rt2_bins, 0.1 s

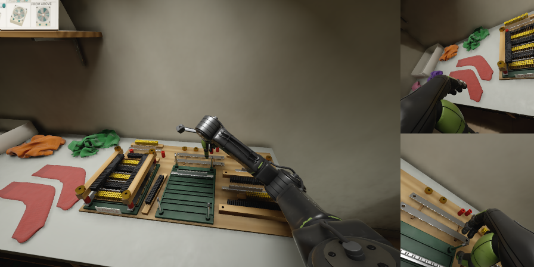R 548 -341 145, 1 -2 -100, 74 -67 2, 31, tips 15 23 124, 24 70 126, 6 69 125, -10 40 65, -22 40 57. L 473 290 263, 0 0 -100, -100 0 0, 96, tips 15 12 123, 21 -106 124, 4 -106 125, -13 -107 122, -28 -104 102. Base. Camera 101 -44 590, 73 -42 -54, -50 -87 0

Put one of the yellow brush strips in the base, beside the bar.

0 126 111 125 128 128 124 171 128 128 128 128 128 128 128 128 128 128 128 128 128 127 129 128 128 128 128 128 128 0 128 128 128 128 128 128 128 128 128 128 128 128 128 128 128 128 128 128
